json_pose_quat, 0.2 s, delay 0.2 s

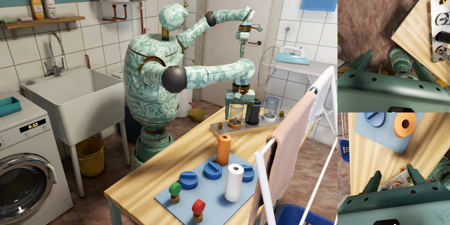R 482 -310 1030, 1 1 -100, -99 -11 -1, 72. L 484 246 1168, 0 0 -100, 0 -100 0, 110. Base. Camera 438 -1250 1539, -23 85 -47, 97 26 -1
{"right": {"position": [0.482, -0.310, 1.030], "rotation": [0.006, -0.744, 0.668, -0.002], "gripper": 0.072}, "left": {"position": [0.484, 0.246, 1.168], "rotation": [0.001, 1.000, 0.000, 0.000], "gripper": 0.110}, "base": [0.000, 0.000, 0.000]}

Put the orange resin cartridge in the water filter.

{"right": {"position": [0.450, -0.395, 1.021], "rotation": [0.002, -0.744, 0.668, -0.001]}, "left": {"rotation": [0.000, 1.000, 0.000, 0.000]}}
